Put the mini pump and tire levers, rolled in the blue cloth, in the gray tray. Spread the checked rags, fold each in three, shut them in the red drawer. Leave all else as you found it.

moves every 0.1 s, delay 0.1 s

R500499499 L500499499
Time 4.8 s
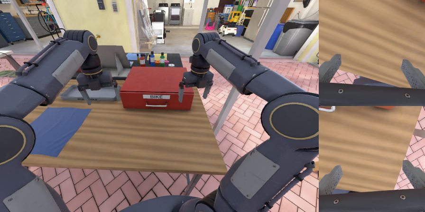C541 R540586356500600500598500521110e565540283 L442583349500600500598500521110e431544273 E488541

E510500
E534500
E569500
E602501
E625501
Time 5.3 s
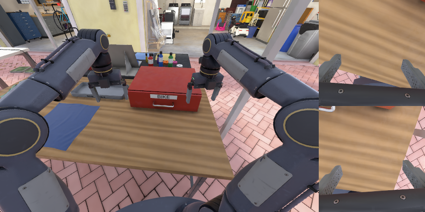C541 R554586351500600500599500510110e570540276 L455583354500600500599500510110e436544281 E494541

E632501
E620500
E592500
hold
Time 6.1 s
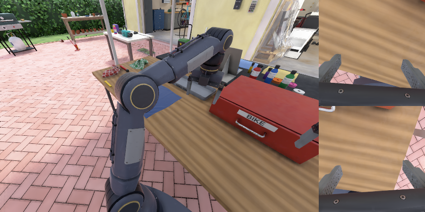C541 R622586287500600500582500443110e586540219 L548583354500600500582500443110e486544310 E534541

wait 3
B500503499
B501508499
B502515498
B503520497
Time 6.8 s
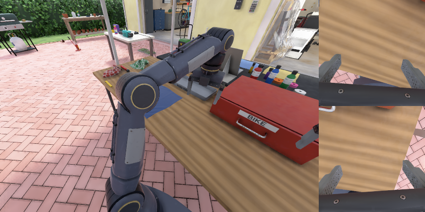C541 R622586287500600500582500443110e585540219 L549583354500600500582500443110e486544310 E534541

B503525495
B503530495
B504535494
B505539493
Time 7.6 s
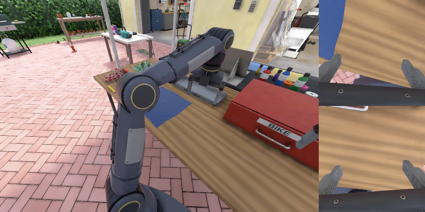C541 R622586287500600500582500443110e585540219 L549583353500600500582500443110e487544310 E534541

B507560490
B508564489
B508568489
B509571488
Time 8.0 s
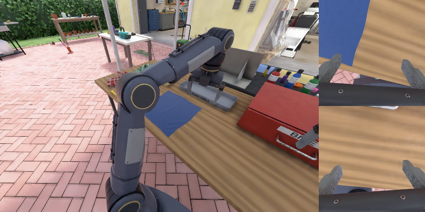C541 R622586287500600500582500443110e585540219 L549583353500600500582500443110e487544310 E534541

B509572488
B509574487
B509574487
B510577487
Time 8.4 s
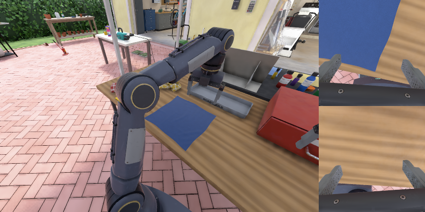C541 R622586287500600500582500443110e586540218 L549583353500600500582500443110e487544310 E534541

B510579487
B510578487
B510579486
B510578486
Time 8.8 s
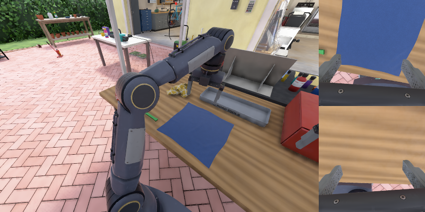C541 R622586287500600500582500443110e586540219 L549583353500600500582500443110e487544310 E534541

B510576487
B510576487
B509575488
B509575487
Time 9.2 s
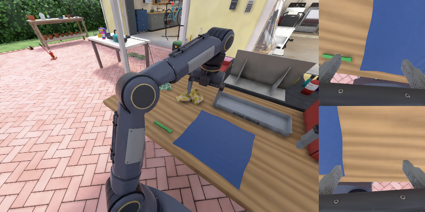C541 R622586287500600500582500443110e586540218 L549583353500600500582500443110e487544310 E534541

B509572488
B509568488
R500500499 B508565489
B507561489
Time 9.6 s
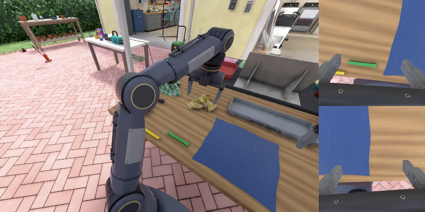C541 R622586287500600500582500443110e586540219 L549583353500600500582500443110e487544310 E534541

B507560490
B507556491
B506552491
B506546492
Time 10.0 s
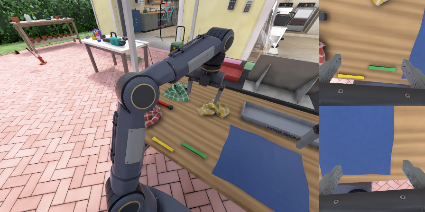C541 R622586287500600500582500443110e586540219 L549583353500600500582500443110e487544310 E534541

B505543493
B505537494
B504533494
B503528495
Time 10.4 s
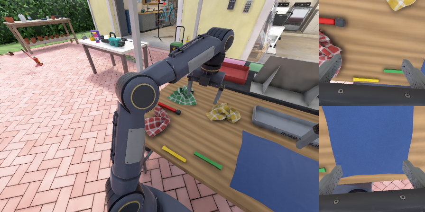C541 R622586287500600500582500443110e586540218 L549583353500600500582500443110e487544310 E534541

B502522496
B502517497
B502511498
B501506499
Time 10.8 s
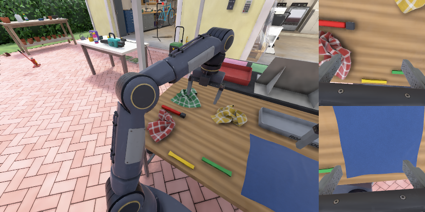C541 R622586287500600500582500443110e586540218 L549583353500600500582500443110e487544310 E534541

hold
hold
hold
hold
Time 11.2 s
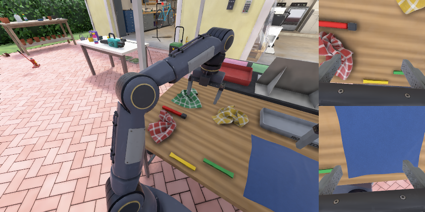C541 R622586287500600500582500443110e585540219 L549583353500600500582500443110e487544310 E534541

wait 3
R499500499e500495500 L499500499e499495500
Re500491499 Le498491500
Re500488499 Le497488500
Re501488499 Le497487501
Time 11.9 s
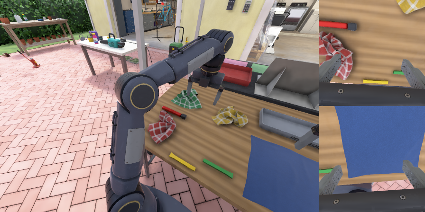C541 R622587287500600500582500443110e585540218 L549585353500600500582500443110e486544310 E534541

Re501486499 Le497485501
Re501484499 Le497483500
Re500482499 L499500499e497481500
Re501480500 Le497480501
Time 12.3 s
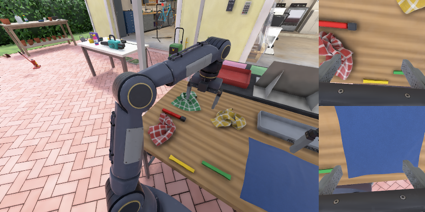C541 R622593287500600500582500443110e585540218 L549590353500600500582500443110e485543310 E534541

Re501479500 Le498479502
Re501479501 Le498479502
Re501479501 Le499479502
R499500500e502479502 Le500479502
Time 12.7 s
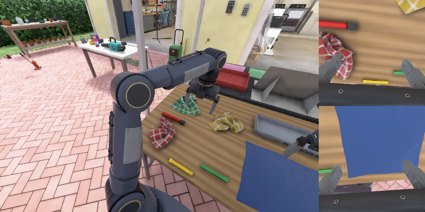C541 R622602287500600500582500443110e586540217 L549599353500600500582500443110e484543310 E534541

Re502479502 Le500479502
Re502479503 Le501479503
Re502479503 Le501480503
Re503480504 Le502481503
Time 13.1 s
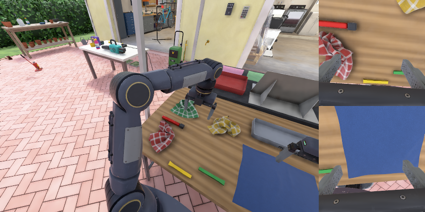C541 R622611287500600500582500443110e586541218 L549608353500600500582500443110e483544311 E534541

Re503480504 Le502480503
Re503480504 Le503481503
Re503480505 Le503481504
Re504480505 Le503481504
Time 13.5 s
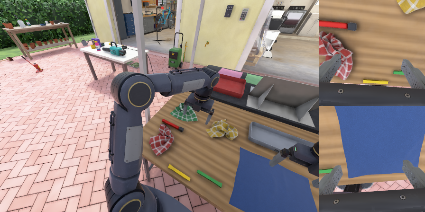C541 R622620287500600500582500443110e587541219 L549617353500600500582500443110e484544312 E534541

Re503483505 Le503483504
R499499499e503486505 L499499500e503487503
R499498499e502490504 Le503490503
Re502492503 Le502492502
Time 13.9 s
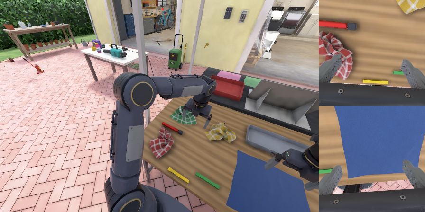C541 R622628287500600500582500443110e589542221 L549625353500600500582500443110e485545313 E534541

L499498499
Re501496502 Le501497501
hold
hold
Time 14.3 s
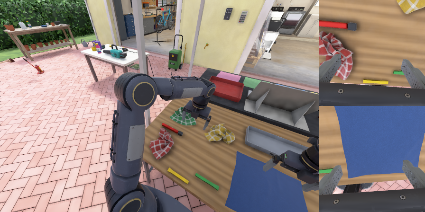C541 R622631287500600500582500443110e589542222 L549628353500600500582500443110e485545313 E534541

hold
hold
E499501
E484505
E455514
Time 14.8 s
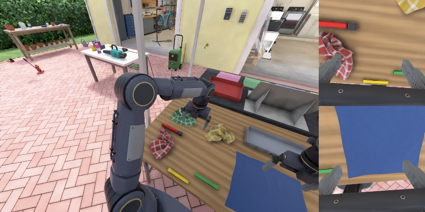C541 R622631287500600500582500443110e589542222 L549628353500600500582500443110e485546313 E534541

E421524
E396531
E390533
E404528
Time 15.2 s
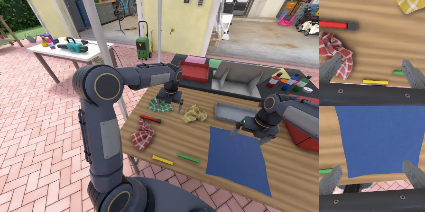C547 R597629322500600500596500471110e586540250 L507626363500600500596500471110e459543305 E516547

E435519
hold
hold
hold
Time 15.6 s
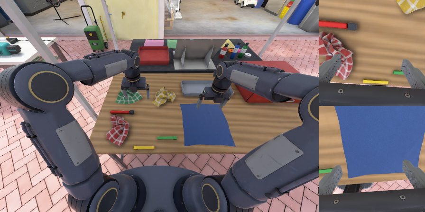C552 R568627346500600500600500498110e577538274 L470624361500600500600500498110e440542292 E500551

hold
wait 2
R495501497500496500497 L497502500500504500500
R490504495500492500492 L494505500500508500493
R484508492500488500500 L490508501500512500500
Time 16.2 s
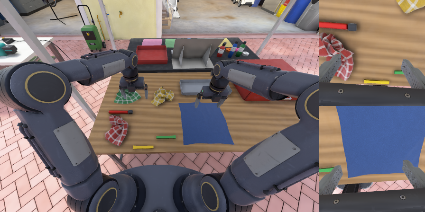C552 R566627346500600500600500503110e576538274 L468624361500600500600500496110e439542292 E500552

R481510491500485500491 L488509501500515500488
R480511490500483500500 L487511502500516500500
R480511490500483500495 L487511502500517500493
R480511489500483500500 L488511502500517500500
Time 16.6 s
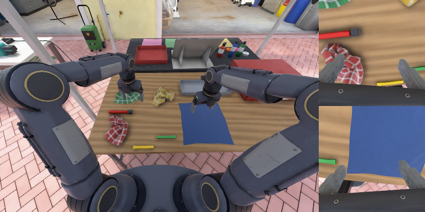C552 R559632343500600500597500524092e576538275 L464629362500600500597500475093e437543293 E500552

R479511489500483500495 L487511501500517500496
R479511490500483500500 L487511502501516500500
R479511490500483500495 L488511502501517500495
R480511490500484500500 L488511502500517500500
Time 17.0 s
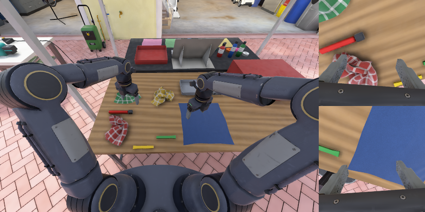C552 R550637339500600500588500547082e575538276 L459634363500600500588500453084e434544295 E500552

R480512489500484500495 L487511501500517500496
R479511490501483501500 L487511502500516500500
R479511490500483501495 L488511502500516500495
R480511490500483500500 L488511502500516500500
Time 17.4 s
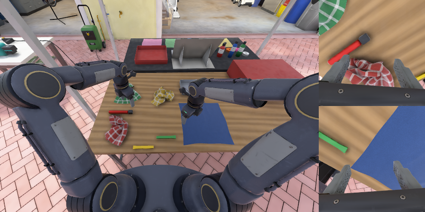C552 R541642335500600500575500567072e574538278 L454639364500600500574500433075e431546296 E500552

R480512490500483500495 L487511502500517500495
R479511489500483500500 L487511501500517500500
R480511490500484500495 L488511502500516500496
R480511490500483500500 L488511502500517500500
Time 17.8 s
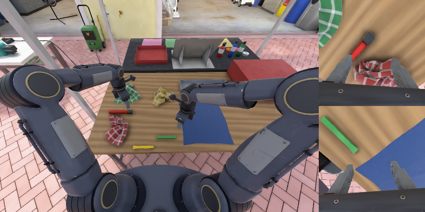C552 R533647331500600500557500582062e571539282 L449643365500600500556500417066e428549298 E500552

R480511490500483500495 L487511502501517500495
R479511490500483501500 L488510501501517500500
R479512489500483501495 L488511501500516500495
R480512489500483500500 L487511502500516500500
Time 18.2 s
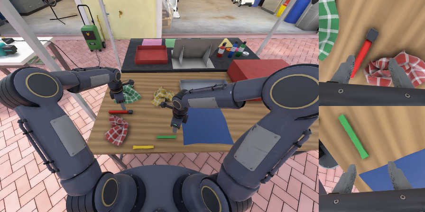C552 R525652328500600500535500594052e568541287 L444648366500600500534500406056e424551300 E500552

R480511490500483500495 L488511503500517500496
R480511491501484500500 L488510502500517500500
R481511490500484500500 L488510502500516500500
R484509491500487500500 L490509501501513500500
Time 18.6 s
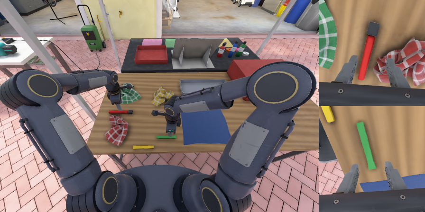C552 R516657324500600500512500599047e563542292 L438653367500600499511499401052e421554302 E500552

R490506494500491501500 L494506501501509500500
R495502497500495501500
R499500498500498500497 L500500499500501500497
R500499499500500500497
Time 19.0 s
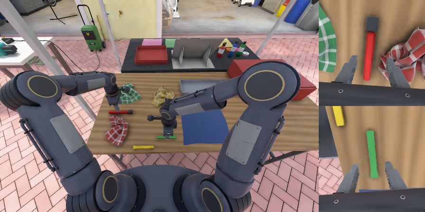C552 R512659322500600500500500600047e560544295 L436655368500600500500500400052e419556303 E500552

R501500499500500500497 L500499499
hold
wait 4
R501499498 L501498498
hold
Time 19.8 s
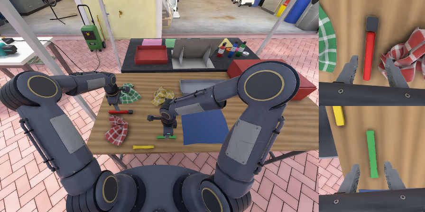C552 R512659322500600500500500600044e560544295 L436655368500600500500500400049e419556303 E500552

hold
hold
R500502500 L500504500
R501506499500501500493 L500510501500501500494
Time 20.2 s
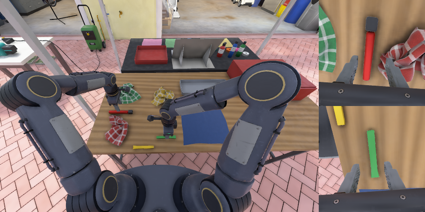C552 R512659322500600500500500600044e560544295 L436655368500600500500500400049e419556302 E500552

R501512499 L499517502
R501516499501500500492 L499521502500500501493
R501519499501500500500 L499524502
R501519499 L501522501
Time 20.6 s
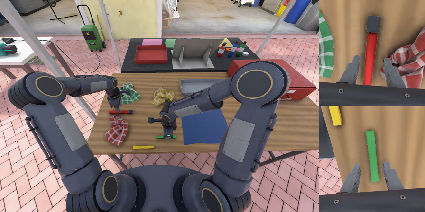C552 R513664322500600500500500600036e558545298 L436663369500600500500500400042e419559306 E500552

R501517499 L500518500
R500512499 L500512499
R500506499 L500506499
hold
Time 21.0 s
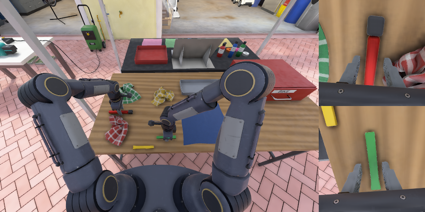C552 R513671321500600500501500600036e554548302 L436670369500600500500500400042e419563309 E500552

L501499499
hold
R500500499
R500501499
R501502499
R501503499
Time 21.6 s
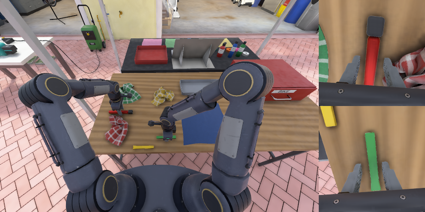C552 R512671322500600500501500600036e554549302 L436670369500600500500500400042e419563310 E500552

R501503499
R500503499
R500503499
R500503499
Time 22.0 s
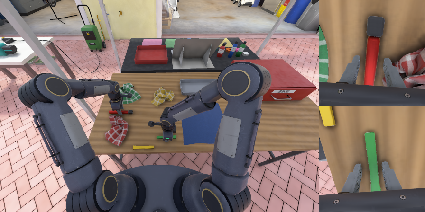C552 R513672322500600500501500600036e553549303 L436670369500600500500500400042e419563310 E500552

R501503500
R501503500
R501503499
R500503499
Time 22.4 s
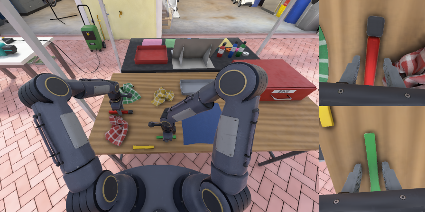C552 R513674322500600500501500600036e552550304 L436670369500600500500500400042e419563310 E500552

R500500499
hold
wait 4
R501499499 L500501499
L500503499
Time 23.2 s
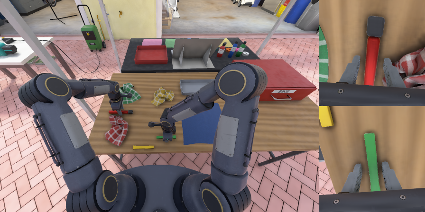C552 R513674322500600500501500600036e552550304 L436670369500600500500500400042e419563310 E500552

L500504499
R500498499 L500503499
hold
hold
